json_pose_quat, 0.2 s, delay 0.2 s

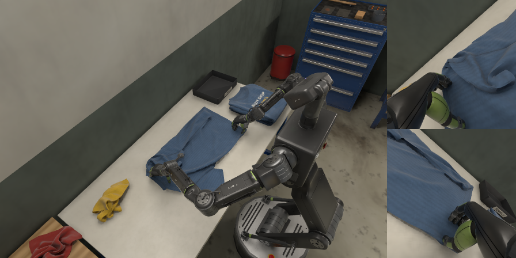R 425 -189 22, 0 0 -100, 100 0 0, 36, tips 15 21 124, 21 72 125, 4 72 125, -12 73 122, -28 75 109. L 603 360 22, 0 0 -100, -100 0 0, 88, tips 15 5 124, 22 -98 125, 4 -99 125, -13 -99 122, -28 -99 105. Base. Camera -96 884 1294, 44 -53 -73, -80 -60 -6
{"right": {"position": [0.425, -0.189, 0.022], "rotation": [0.000, -0.707, -0.707, 0.003], "gripper": 0.036, "thumb": [0.015, 0.021, 0.124], "index": [0.021, 0.072, 0.125], "middle": [0.004, 0.072, 0.125], "ring": [-0.012, 0.073, 0.122], "little": [-0.028, 0.075, 0.109]}, "left": {"position": [0.603, 0.360, 0.022], "rotation": [0.001, -0.706, 0.708, -0.002], "gripper": 0.088, "thumb": [0.015, 0.005, 0.124], "index": [0.022, -0.098, 0.125], "middle": [0.004, -0.099, 0.125], "ring": [-0.013, -0.099, 0.122], "little": [-0.028, -0.099, 0.105]}, "base": [0.000, 0.000, 0.000]}

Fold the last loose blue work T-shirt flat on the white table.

{"right": {"position": [0.425, -0.189, 0.020], "index": [0.021, 0.073, 0.125], "little": [-0.028, 0.076, 0.109]}, "left": {"position": [0.603, 0.360, 0.020], "index": [0.021, -0.098, 0.126], "ring": [-0.012, -0.100, 0.122], "little": [-0.028, -0.099, 0.106]}}
